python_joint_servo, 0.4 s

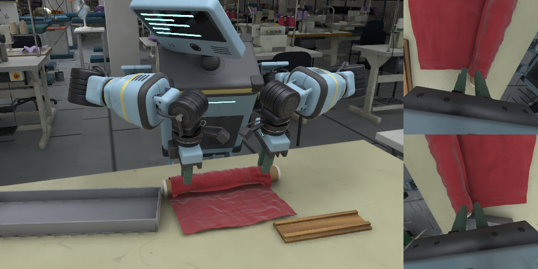R joints 145 23 -103 83 121 -97 -40, 524 -118 85, -28 -2 -96, 95 12 -28, 18. L joints 142 25 -97 89 -61 95 -19, 500 94 88, -26 -4 -96, -96 -12 26, 18. Torso joints 260. Base. Camera 1289 -184 509, -92 13 -37, 14 99 0
right.servo_j([2.526, 0.407, -1.802, 1.443, 2.112, -1.686, -0.689])
right.gripper.move(0.018)
left.servo_j([2.483, 0.432, -1.696, 1.557, -1.060, 1.653, -0.330])
left.gripper.move(0.018)
torso.move(0.260)
base.move(0.000, 0.000, 0.000)

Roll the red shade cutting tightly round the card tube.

right.servo_j([2.582, 0.522, -1.775, 1.722, 2.051, -1.587, -0.532])
left.servo_j([2.536, 0.488, -1.682, 1.797, -1.117, 1.574, -0.161])
